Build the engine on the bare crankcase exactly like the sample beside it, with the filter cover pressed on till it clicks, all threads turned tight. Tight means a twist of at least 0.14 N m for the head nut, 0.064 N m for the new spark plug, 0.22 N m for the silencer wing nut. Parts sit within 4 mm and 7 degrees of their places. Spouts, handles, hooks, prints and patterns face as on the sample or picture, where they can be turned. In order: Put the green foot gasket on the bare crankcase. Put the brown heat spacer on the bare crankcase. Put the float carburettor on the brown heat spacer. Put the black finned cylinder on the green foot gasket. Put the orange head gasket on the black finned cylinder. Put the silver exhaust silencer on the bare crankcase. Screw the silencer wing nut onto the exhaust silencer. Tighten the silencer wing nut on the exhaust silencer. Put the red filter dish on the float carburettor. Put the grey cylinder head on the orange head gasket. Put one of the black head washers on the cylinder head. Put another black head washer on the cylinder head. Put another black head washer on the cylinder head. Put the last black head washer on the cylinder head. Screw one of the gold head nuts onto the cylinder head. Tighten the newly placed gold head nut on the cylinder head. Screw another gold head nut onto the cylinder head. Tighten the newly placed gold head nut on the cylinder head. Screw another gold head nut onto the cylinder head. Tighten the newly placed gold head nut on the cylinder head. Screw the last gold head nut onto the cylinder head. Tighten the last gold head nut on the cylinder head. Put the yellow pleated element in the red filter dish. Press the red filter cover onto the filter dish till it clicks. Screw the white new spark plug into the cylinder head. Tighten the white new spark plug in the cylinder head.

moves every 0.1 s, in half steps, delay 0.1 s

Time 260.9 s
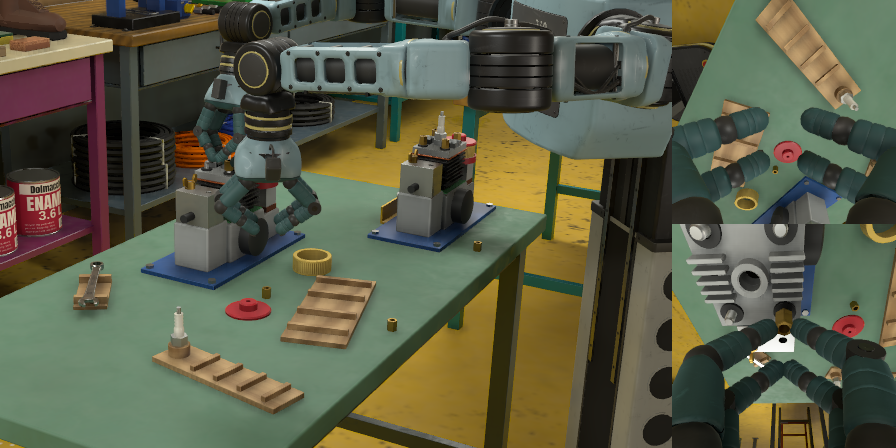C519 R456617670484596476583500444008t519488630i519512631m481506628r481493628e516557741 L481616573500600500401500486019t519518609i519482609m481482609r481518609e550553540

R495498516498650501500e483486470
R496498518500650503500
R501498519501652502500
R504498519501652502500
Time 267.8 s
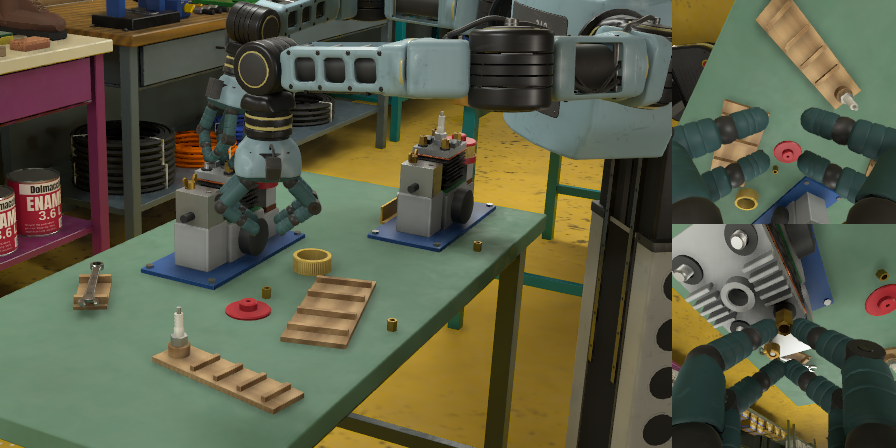C519 R455617672476596485554500416008t519488630i519512631m481506629r481494628e515556741 L481616573500600500401500486019t519518609i519482609m481482609r481518609e550553540

R499498518500652500500
R503498518498652501500
R506498518498652501500e472496446
R512498516501652502500e472494439
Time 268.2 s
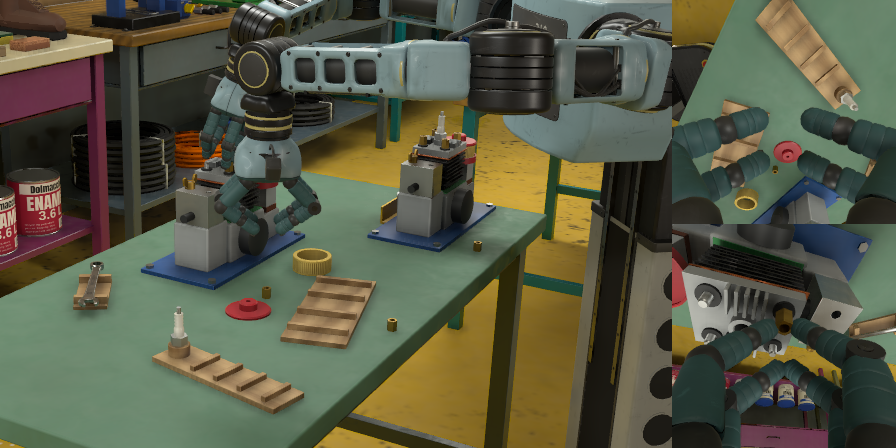C519 R454617675472596509470500405008t519488631i519512631m481506629r481494628e512555735 L481616573500600500401500486019t519518609i519482609m481482609r481518609e550553540

R513498515501652502500
R518498511500652500500
R519498509500652500500
R521498505500652500500e486514453
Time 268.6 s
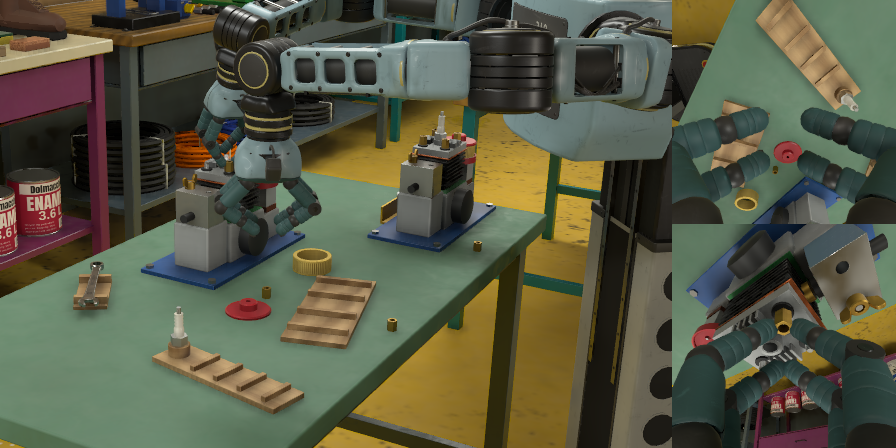C519 R457617678492596528404500472008t519488631i519512631m481506629r481494628e507555724 L481616573500600500401500486019t519518609i519482609m481482609r481518609e550553540

R521498502500652500500e488510460
R520498497500652500500e492512469
R520498493500652500500e495514479
R519500489500652500500e497516492
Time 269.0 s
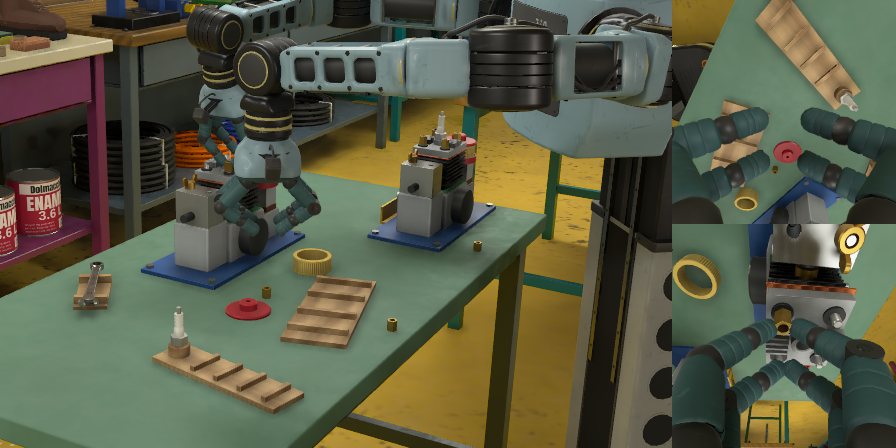C519 R460617678513596526412500547008t519488631i519512631m481506629r481494628e506556720 L481616573500600500401500486019t519518609i519482609m481482609r481518609e550552540

R515498487500652500500e500514503
R511498484500652500500e505510516
R507498482500650500500
R503498483498650501500
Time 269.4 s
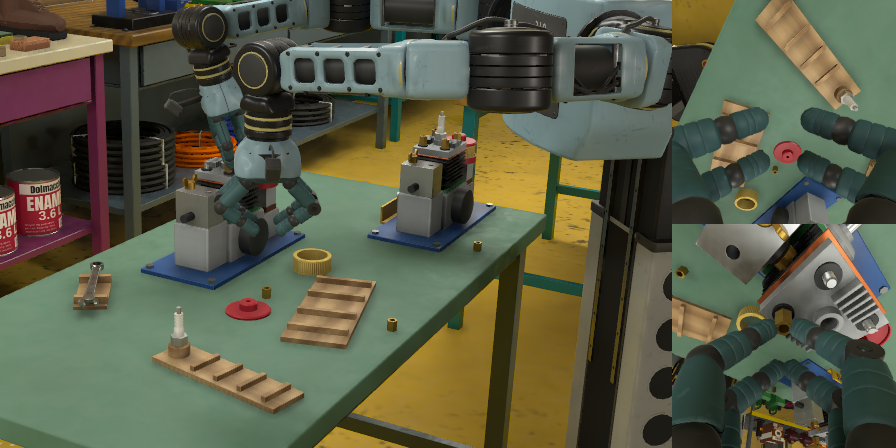C519 R463617675528596506480499598008t518488631i519512631m481506629r481494628e506559720 L481616573500600500401500486019t519518609i519482609m481482609r481518609e550553540

R498498484498642501500
R497498490500604500500
hold
hold
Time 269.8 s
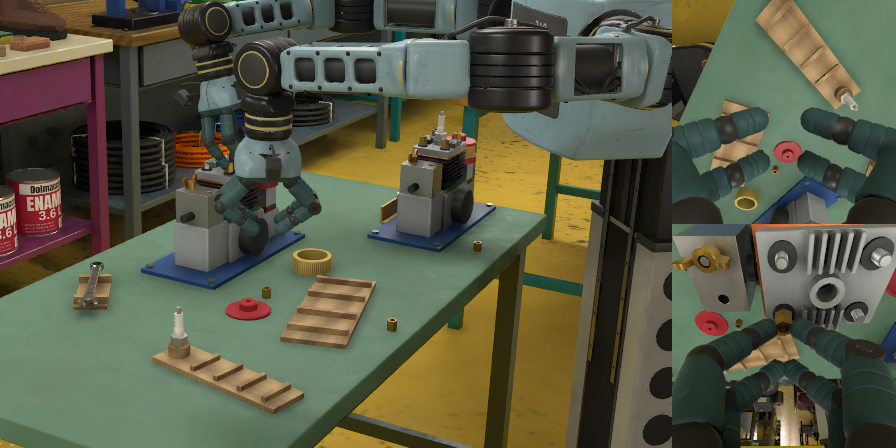C519 R462617672525596486550500586008t518488631i519512631m481506629r481494628e508560727 L481616573500600500401500486019t519518609i519482609m481482609r481518609e550553540

hold
hold
hold
R503494500500494500500t500504499i500494498m500497499r500503499
R504492502500482500500t500501500i500501500m500500499r500501500
